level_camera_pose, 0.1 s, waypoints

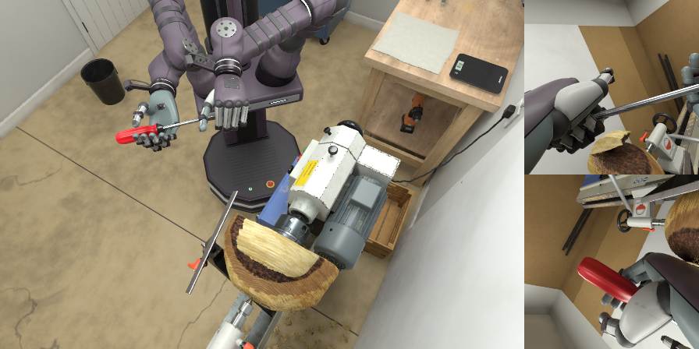R -285 589 437, -8 -66 -75, 18 73 -66, 12, tips 14 33 137, 21 58 140, 4 62 140, -13 64 136, -28 69 122. L -118 657 445, -12 75 -65, -22 62 76, 0, tips 59 -114 86, 22 -40 57, 5 -38 57, -12 -38 56, -29 -40 56. Camera 2053, -3 88 48, 100 3 0
R429647359492434425518573434012t500500500i500500500m500500500r500500500l500500500 L471664361488575435478562576000t500500500i500500500m500500500r500500500l500500500

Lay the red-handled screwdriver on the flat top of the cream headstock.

R429648358491434425519573434062t500471502i500529500m500517501r500515500l500512498 L470664361488575435478561576000i500498499m500498497r500499497l500500501
